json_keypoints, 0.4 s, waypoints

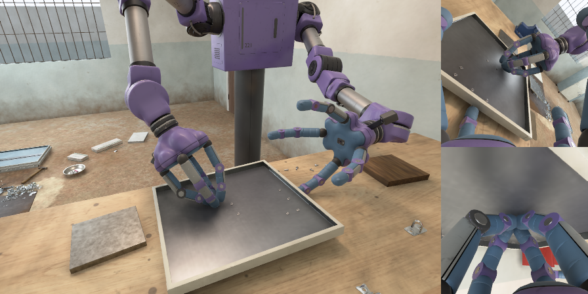R 691 -416 31, 50 39 -77, 2 89 46, 1, tips 0 -7 176, 9 4 178, -3 14 181, -15 0 181. L 728 -218 125, 3 -100 -7, 1 -7 100, 195, tips 0 110 179, 110 0 179, -1 -108 179, -110 0 179. Camera 1119 -536 374, -85 29 -44, 33 94 -3
{"right": {"points": [630.7, -462.8, 123.6, 690.4, -425.1, 26.0, 690.9, -406.4, 35.8], "thumb": [0.0, -6.7, 175.9], "index": [8.9, 4.1, 177.7], "middle": [-3.2, 14.1, 180.6], "ring": [-14.5, -0.5, 181.2]}, "left": {"points": [724.0, -98.0, 133.8, 728.9, -225.7, 232.2, 727.5, -209.6, 17.4], "thumb": [0.0, 109.8, 178.9], "index": [109.8, 0.0, 178.8], "middle": [-0.7, -107.7, 179.3], "ring": [-109.8, 0.0, 178.8]}}

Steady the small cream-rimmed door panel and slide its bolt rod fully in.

{"right": {"points": [631.7, -460.4, 105.6, 689.3, -433.5, 1.5, 690.5, -394.3, 21.5], "thumb": [0.0, -33.8, 188.3], "index": [16.1, -7.1, 182.2], "middle": [0.0, 11.1, 179.3], "ring": [-11.1, 0.0, 179.3]}, "left": {"points": [721.4, -118.6, 128.9, 726.0, -242.9, 228.2, 725.1, -233.9, 19.2], "middle": [3.3, -107.3, 179.7]}}
